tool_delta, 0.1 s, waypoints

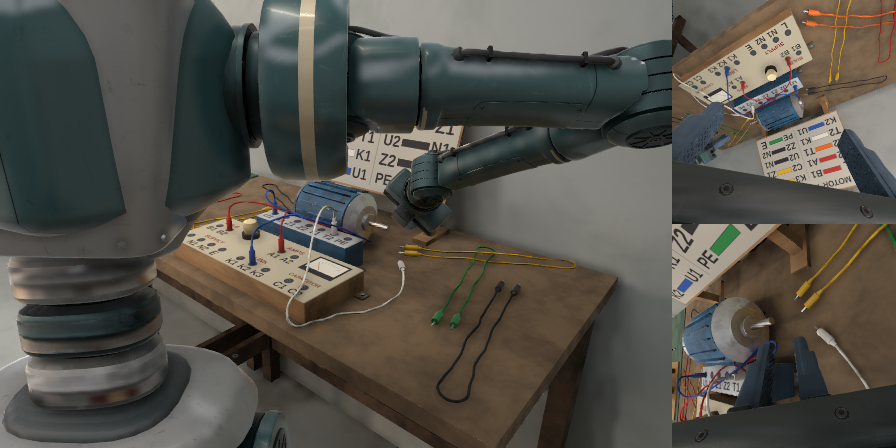R 136 325 848, -4 61 79, 70 58 -42, 20. L -402 55 866, 43 85 30, -15 -26 95, 110. Base. Camera 456, 0 37 93, 100 0 0

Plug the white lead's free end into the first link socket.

R482529525501503445500 L500500500 B500500500
